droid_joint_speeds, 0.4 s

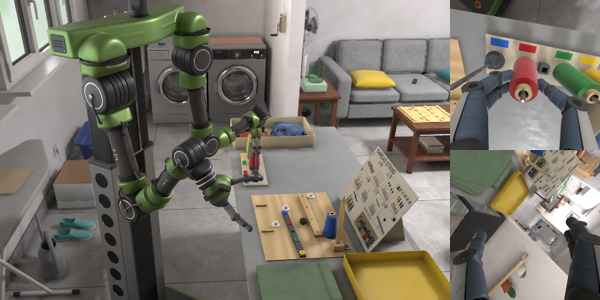R joints 6 5 138 4 -106 -76, 540 -169 1231, 62 61 -50, -20 73 65, 126, tips 0 -75 146, 12 74 147, -12 74 147. L joints 74 1 101 -32 -78 -128, 147 648 941, -1 -2 -100, -59 81 -1, 35, tips 0 26 145, 12 -26 146, -12 -27 146. Torso joints 763. Base. Camera 1007 -1124 1932, -45 77 -45, 87 50 0

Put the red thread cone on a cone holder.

[0.00, 0.00, 0.00, 0.00, 0.00, 0.00, 0.00, 0.000, 0.000, 0.000, 0.000, 0.000, 0.000, 0.000, 0.000, 0.000, 0.00, -0.01, -0.05, -0.01, 0.05, 0.03, 0.84, 0.000, 0.017, 0.005, 0.000, -0.012, 0.003, 0.000, -0.012, 0.005, 0.000, 0.000, 0.000, 0.000]
